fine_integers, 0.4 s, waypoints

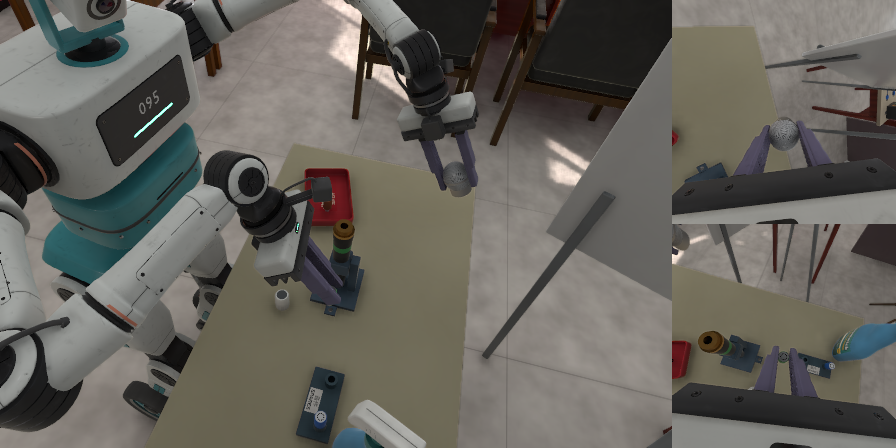R 518 -101 191, 48 13 -87, 28 -96 1, 19. L 648 216 207, 50 -2 -87, 87 5 50, 47. Base. Camera 637 -461 803, -21 61 -76, 92 38 5
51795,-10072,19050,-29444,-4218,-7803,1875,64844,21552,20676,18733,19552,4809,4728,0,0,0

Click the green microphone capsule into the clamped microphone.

50157,-2170,25013,-28592,-6513,-7611,0,64827,21541,20699,18731,19546,4811,3748,-50,-9,3
